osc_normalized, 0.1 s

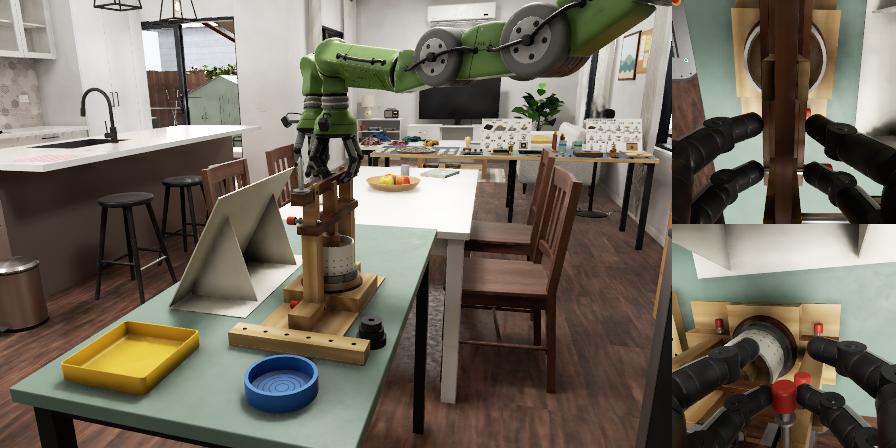R 703 -192 281, 0 26 -97, -3 -97 -26, 30, tips 18 -23 147, 18 23 146, -18 14 148, -18 -14 148. L 614 -126 282, -1 0 -100, 100 -4 -1, 26, tips 18 21 146, 18 -21 146, -18 -21 146, -18 22 146. Base. Camera 259 948 479, 31 -91 -26, -95 -31 -2

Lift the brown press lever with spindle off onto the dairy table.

[0.000, 0.000, 0.000, 0.000, 0.000, 0.000, 0.52, 0.000, 0.000, 0.000, 0.000, 0.000, 0.000, 0.000, 0.000, 0.000, 0.000, 0.000, 0.000, -0.002, -0.001, -0.001, 0.000, 0.000, 0.000, 0.94, 0.000, -0.009, -0.001, 0.000, 0.000, 0.000, 0.000, 0.006, -0.001, 0.000, 0.000, 0.000, 0.000, 0.000, 0.000]
